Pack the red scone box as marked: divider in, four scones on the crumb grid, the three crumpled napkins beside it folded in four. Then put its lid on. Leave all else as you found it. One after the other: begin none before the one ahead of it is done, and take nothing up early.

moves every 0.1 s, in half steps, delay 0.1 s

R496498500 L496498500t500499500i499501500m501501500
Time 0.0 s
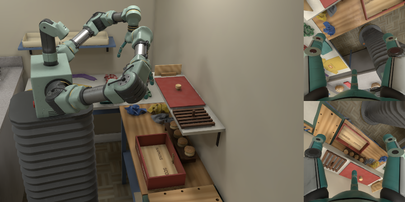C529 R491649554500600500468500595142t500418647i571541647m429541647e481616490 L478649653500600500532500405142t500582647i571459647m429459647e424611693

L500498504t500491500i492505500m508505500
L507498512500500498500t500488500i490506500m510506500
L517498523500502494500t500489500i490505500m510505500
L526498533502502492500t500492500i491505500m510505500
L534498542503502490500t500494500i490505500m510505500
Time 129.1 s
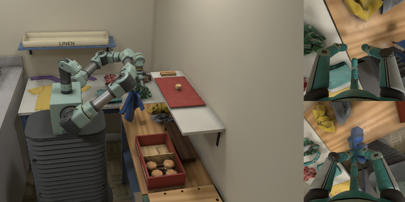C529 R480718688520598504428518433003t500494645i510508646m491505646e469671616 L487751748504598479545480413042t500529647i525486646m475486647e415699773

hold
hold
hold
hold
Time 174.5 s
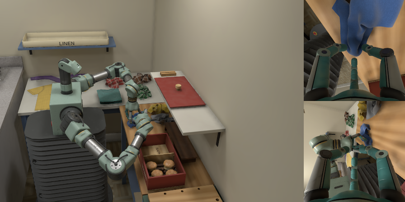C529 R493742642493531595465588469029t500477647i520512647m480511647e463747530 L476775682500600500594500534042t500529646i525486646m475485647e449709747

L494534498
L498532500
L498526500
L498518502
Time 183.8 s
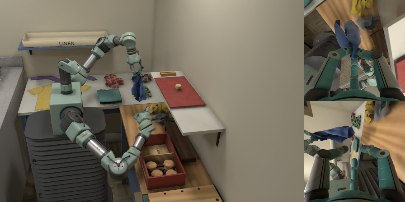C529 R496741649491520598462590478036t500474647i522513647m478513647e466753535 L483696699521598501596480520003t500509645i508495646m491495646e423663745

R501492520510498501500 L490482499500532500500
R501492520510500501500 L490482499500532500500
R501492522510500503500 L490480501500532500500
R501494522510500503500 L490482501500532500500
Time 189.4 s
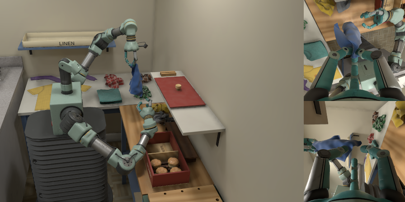C529 R498735672486486598455589506036t500474647i523513647m478513647e473762555 L476679698508598481553480417002t500509645i507495646m491496646e419656740

Re515450483
Re515450487
Re513450489
Re514452493
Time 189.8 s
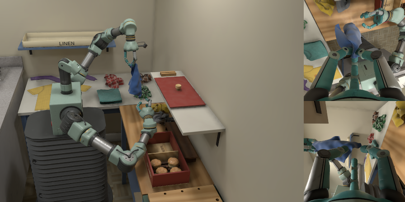C529 R497735672486486598455589506036t500474647i523513647m478513647e475753551 L475679697508598481552479417002t500509645i507495646m491496646e418656740

Re512454493
Re512454495
Re510460497
hold
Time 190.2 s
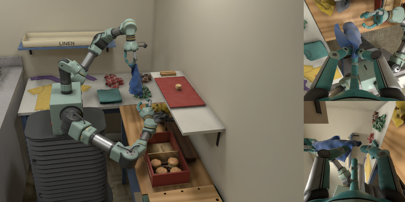C529 R497735672486486598455589506036t500474647i523513647m478513647e477745549 L475679697508598481552480417002t500509645i507495646m491496646e418656740

hold
hold
hold
hold
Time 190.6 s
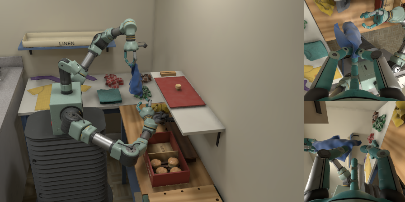C529 R497735672486486598455589506036t500474647i523513647m478513647e478742549 L475679697508598481552480417002t500509645i507495646m491496646e418656740

hold
hold
hold
hold
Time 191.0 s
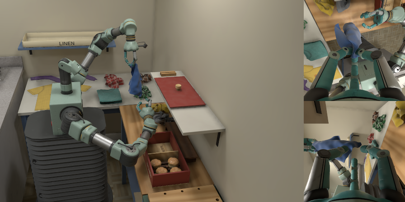C529 R497735672486486598455589506036t500474647i523513647m478513647e478742549 L475679697508598481552480417002t500509645i507495646m491496646e418656740

hold
hold
hold
hold
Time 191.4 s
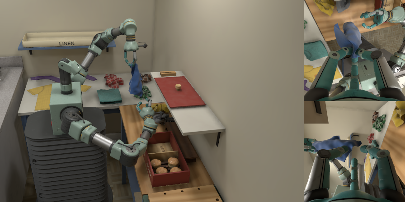C529 R497735672486486598455589506036t500474647i523513647m478513647e478742549 L475679697508598481552480417002t500509645i507495646m491496646e418656740

hold
hold
hold
hold
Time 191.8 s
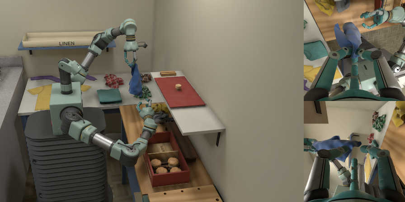C529 R497735672486486598455589506036t500474647i523513647m478513647e478742549 L475679697508598481552480417002t500509645i507495646m491496646e418656740

hold
R494496508t500497500i503502500m497501500
R493496518498500500500
R488494535494498500500
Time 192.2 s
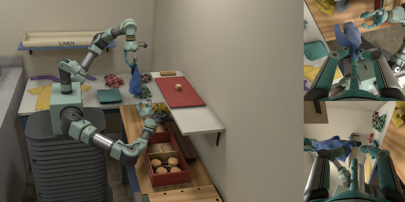C529 R497735672486486598455589506038t500473647i524513647m476514647e478742550 L475679697508598481552480417002t500509645i507495646m491496646e418656740

R487494547492498500500
R483492557490498499500
R482492563488498499500
R480492565488498501500
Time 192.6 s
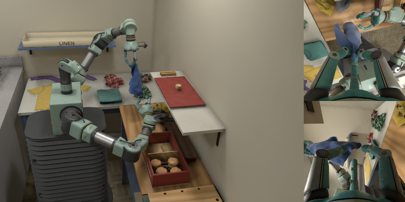C529 R496734679485490598454589502042t500471647i525514647m475514647e481739555 L475679697508598481552480417002t500509645i507495646m491496646e418656740

R482492567488498501500
R483494561490498501500
R485492555492498500500
R488494543494498500500
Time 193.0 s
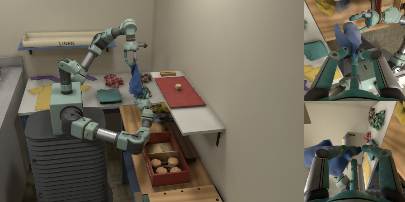C529 R493734690483497599454589495042t500471647i525515647m475514647e485733564 L475679697508598481552480417002t500509645i507495646m491496646e418656740

R492496531494498500500
R495496516 L498498498
R496496506
hold
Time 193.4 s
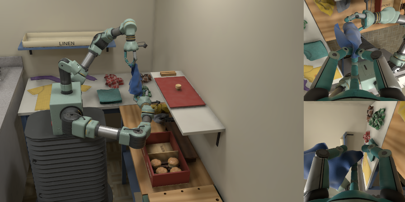C529 R492733697482500598454588492042t500471647i525515647m475514647e487730570 L475679697508598481552479417002t500509645i507495646m491496646e418656740

hold
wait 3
R496496496
hold
hold
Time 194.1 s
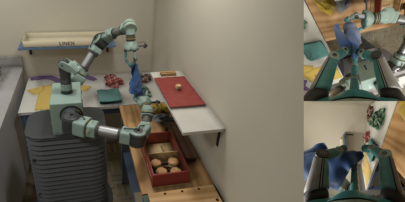C529 R491733697482500598454588491042t500471647i525515647m475514647e487729570 L475679697508598481552479417002t500509645i507495646m491496646e419656740

R498498498
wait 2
Rt500505500i496498500m505497500
hold
Rt500505500i496498500m505497500
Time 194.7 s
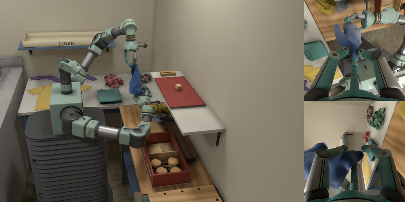C529 R491733697482500598454588491038t500473647i524514647m477513647e487729570 L475679697508598481552479417002t500509645i507495646m491496646e419656740

Rt500505500i496497500m505497500
Rt500505500i496497500m505497500
Rt500505500i496497500m505497500
Rt500505500i495498500m506497499
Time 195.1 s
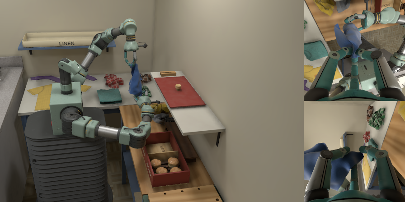C529 R491733697482500598454588491024t500480647i519510647m483509647e487729570 L475679697508598481552479417002t500509645i507495646m491496646e419656740

Rt500505500i495498500m506497499
Rt500505500i495498500m505497500
Rt500505500i495497500m504498500
Rt500505500i495497500m504498500
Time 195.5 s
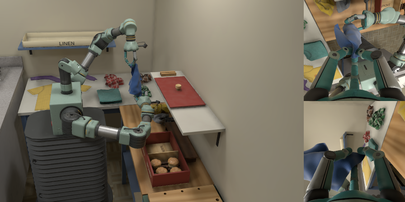C529 R491733697482500598454588491013t500486647i514508647m488507647e487729570 L475679697508598481552479417002t500509645i507495646m491496646e419656740

Rt500505500i495497500m505497500
Rt500505500i495497500
Rt500505500i495497500m505497500
Rt500506499i494497499m507496499
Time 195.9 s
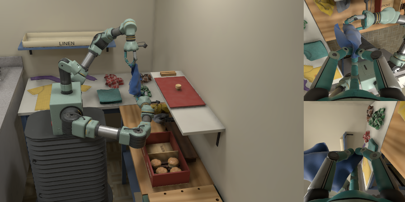C529 R491733697482500598454588491004t500491647i509504648m491505648e487729570 L475679697508598481552479417002t500509645i507495646m491496646e419656740

Rt500507499i493497499m503498498
Rt500507499i493497499
Rt500508499i492497499
Rt500507496i491496495m513492494
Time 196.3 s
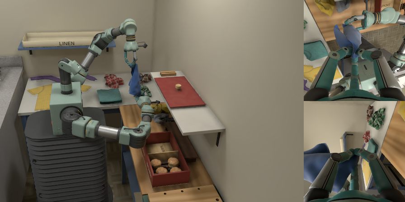C529 R491733697482500598454588491001t500494648i506503649m490507649e487729570 L475679697508598481552479417002t500509645i507495646m491496646e419656740

Rt500516490i480489486m524485486
Rt500523484i472483476m533480476
Rt500526483i470483474m534480474
hold
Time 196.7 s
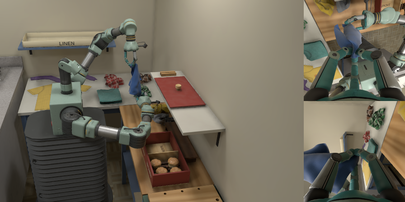C529 R491733697482500598454588491000t500494648i505503648m492506649e487729570 L475679697508598481552479417002t500509645i507495646m491496646e419656740

Ri471483475
hold
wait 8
R495496490498500500500 L496502504498500500500
R493496478496500500500 L493506510496500498500
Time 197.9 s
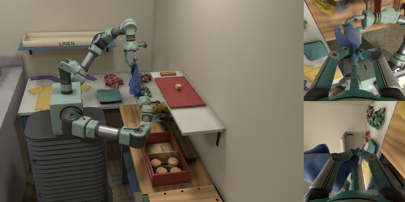C529 R491733697482500598454588491000t500494648i505503648m492506649e487729570 L475679697508598481552479417002t500509645i507495646m491496646e418656740

R490494463492500498500 L491512521492500498500
R489492453490500499500 L488516527490498497500
R485488443486500497500 L488520531488498497500
R484486435484500497500e483432447 L486524535486498497500
